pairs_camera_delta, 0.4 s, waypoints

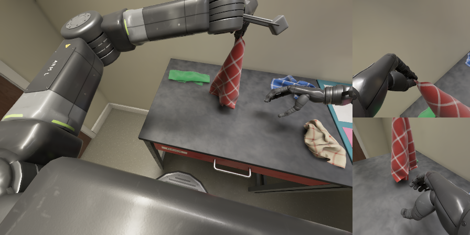R 395 -42 532, -55 58 61, -41 -82 41, 62, tips 15 8 124, 21 85 125, 4 85 125, -13 86 122, -28 88 110. L 210 -278 435, 28 8 96, -45 89 6, 0, tips 12 -39 125, 22 -48 125, 4 -49 125, -13 -47 122, -27 -49 110. Base. Head 14 58. Camera 1406, -1 -52 -86

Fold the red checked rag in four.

R: position x=-29 y=-5 z=+6 rotation rx=-4.4 ry=-1.2 rz=+12.1 grip=+11 thumb thumb_x=+0 thumb_y=-5 thumb_z=+0 index index_x=+0 index_y=+6 index_z=+0 middle middle_x=+0 middle_y=+6 middle_z=+0 ring ring_x=+0 ring_y=+5 ring_z=+0 little little_x=+0 little_y=+5 little_z=-2 | L: position x=-49 y=-5 z=-42 rotation rx=+2.8 ry=+5.9 rz=+6.2 thumb thumb_x=+5 thumb_y=-25 thumb_z=-10 index index_x=-2 index_y=+11 index_z=-5 middle middle_x=+0 middle_y=+5 middle_z=-3 ring ring_x=+0 ring_y=+0 ring_z=+0 little little_x=+0 little_y=+0 little_z=+0 | base forward=+0 left=+0 turn_left=+0.0
